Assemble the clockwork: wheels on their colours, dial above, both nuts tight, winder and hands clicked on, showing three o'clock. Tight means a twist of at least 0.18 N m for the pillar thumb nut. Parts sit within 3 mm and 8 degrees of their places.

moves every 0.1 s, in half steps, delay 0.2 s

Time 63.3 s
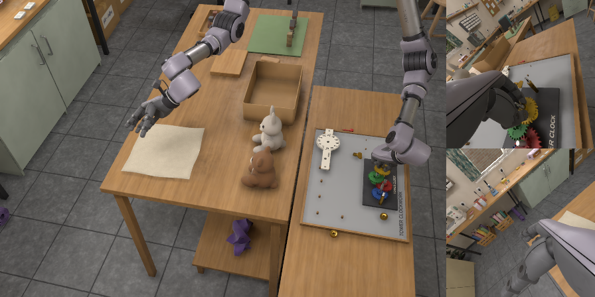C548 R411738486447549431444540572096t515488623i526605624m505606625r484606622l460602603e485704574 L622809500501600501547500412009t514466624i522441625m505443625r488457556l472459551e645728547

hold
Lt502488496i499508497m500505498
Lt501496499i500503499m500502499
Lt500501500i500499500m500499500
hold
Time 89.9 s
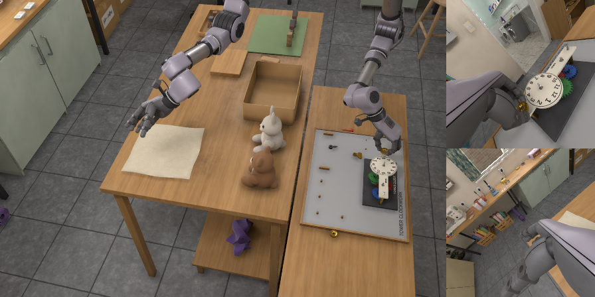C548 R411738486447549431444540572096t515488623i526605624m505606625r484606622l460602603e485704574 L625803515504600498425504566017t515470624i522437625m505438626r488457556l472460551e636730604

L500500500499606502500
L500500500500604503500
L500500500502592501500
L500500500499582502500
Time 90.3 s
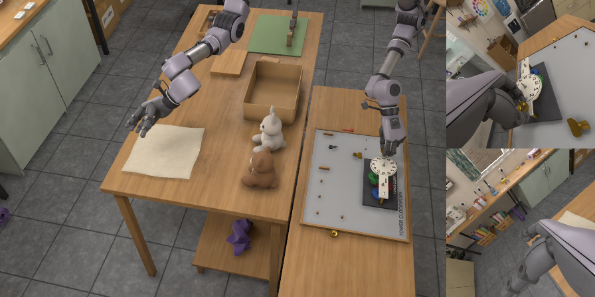C548 R411738486447549431444540572096t515488623i526605624m505606625r484606622l460602603e485704574 L625803515501600496496504600017t516470624i522437625m505438626r488457556l472460551e656720607

L500502500500576500500
L501500498500576500500
L501502498502578501500
L500502500503578500500
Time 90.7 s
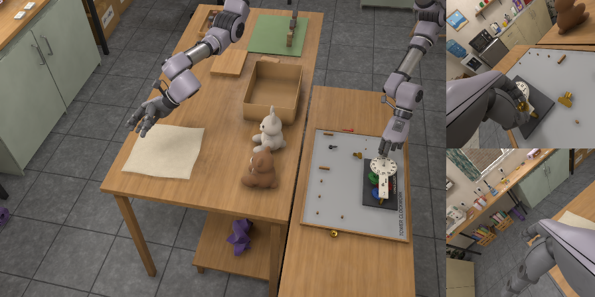C548 R411738486447549431444540572096t515488623i526605624m505606625r484606622l460602603e485704574 L625803515499600497556503583017t516470624i522437625m505438626r488457556l472460551e671713598

L500502500501580498500t500480494m500509496
L500502500503586500500
L500500500503594500500
L501500498503602500500
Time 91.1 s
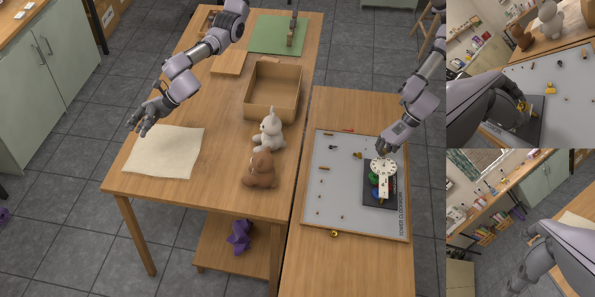C548 R411738486447549431444540572096t515488623i526605624m505606625r484606622l460602603e485704574 L626803515498600497592503538017t516470624i522436625m505438626r488457556l472460551e683705578

L501500498503608500500
L501502498503608500500
L500502497504610498500
L500502497503610497500
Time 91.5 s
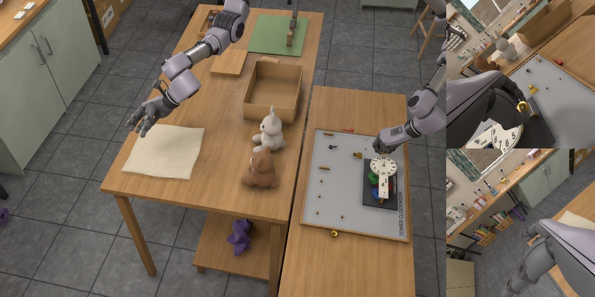C548 R411738486447549431444540572096t515488623i526605624m505606625r484606622l460602603e485704574 L626803515497600499595503468017t515470624i522436625m505438626r488457556l472460551e679709563

L498502499503608497500
L498500499503604497500
L498500499503568497500
hold
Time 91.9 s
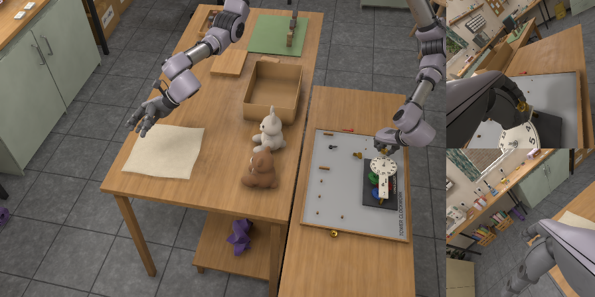C548 R411738486447549431444540572096t515488623i526605624m505606625r484606622l460602603e485704574 L626803515497600502542503409017t515469624i522436625m505438626r488457556l472460551e660724558

hold
L500500500
L500500500500500497500t501484495i499509497m500508496
L500500500500498497500t500494499i500503500m500503499
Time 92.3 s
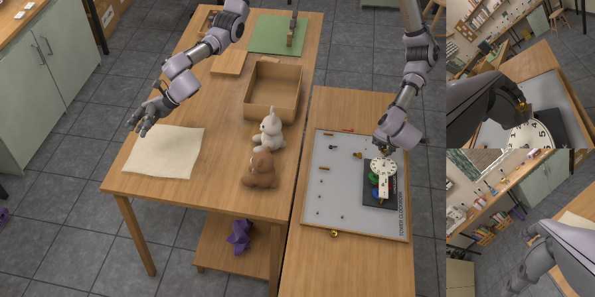C548 R411738486447549431444540572096t515488623i526605624m505606625r484606622l460602603e485704574 L625803515499600503514503401017t515469624i522436625m505438626r488457556l472460551e651729558

L500500500501494498500t500501500i500499500m500500501
L500500500500484500500m500499500
L502502501500470500500
L502502501500440500500t500501500i500499500m500499499
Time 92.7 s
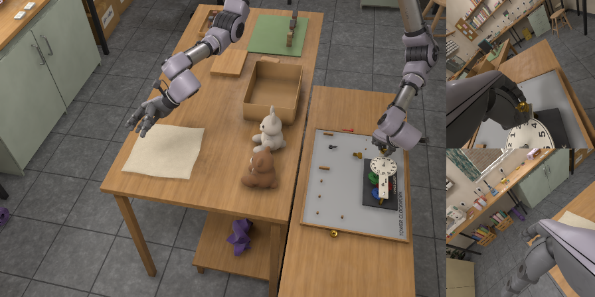C548 R411738486447549431444540572096t515488623i526605624m505606625r484606622l460602603e485704574 L625803515500600503518503402020t515471625i522435626m505436626r488457556l472460551e652728558

L503500500499410502500t500502500i500497500m500497500
L504500501499396502500t500505500i501494500m500494500r500501502l500501502
L500500503499392502500i500496500m500496500r500501505l500501504
L497500503499390502500t500502500i500499500r500501505l500501504
